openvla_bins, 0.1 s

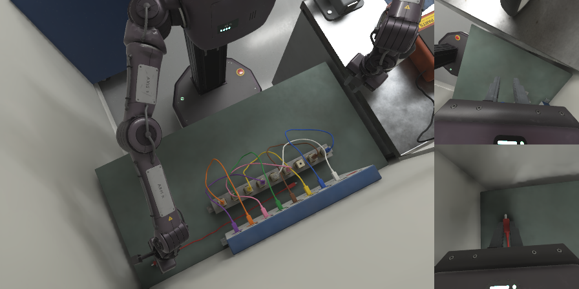R -202 399 1065, -28 54 79, -48 -79 37, 12. L 444 -195 1022, 0 22 98, 72 68 -15, 26. Base. Camera 1143, 0 -22 -98

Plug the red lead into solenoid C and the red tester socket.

128 127 124 128 128 128 0 128 128 128 128 128 128 60 128 128 128
